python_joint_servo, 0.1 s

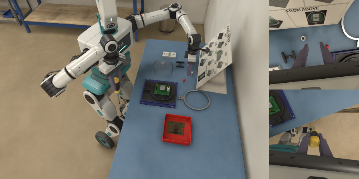R joints 137 59 -93 112 -52 114 -113, 320 -270 288, 0 1 -100, -11 -99 -1, 29. L joints 107 44 -108 90 -78 84 -114, 510 249 63, 0 -1 -100, 38 -92 0, 41. Torso joints 322. Base. Camera 829 -788 1057, -40 53 -75, 82 56 -5
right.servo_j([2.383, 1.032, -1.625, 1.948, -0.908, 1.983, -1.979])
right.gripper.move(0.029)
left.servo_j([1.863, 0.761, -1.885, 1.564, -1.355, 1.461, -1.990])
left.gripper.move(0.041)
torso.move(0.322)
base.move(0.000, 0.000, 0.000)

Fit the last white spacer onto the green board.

right.servo_j([2.383, 1.031, -1.625, 1.947, -0.907, 1.984, -1.980])
right.gripper.move(0.000)
left.servo_j([1.846, 0.811, -1.903, 1.519, -1.376, 1.450, -2.082])
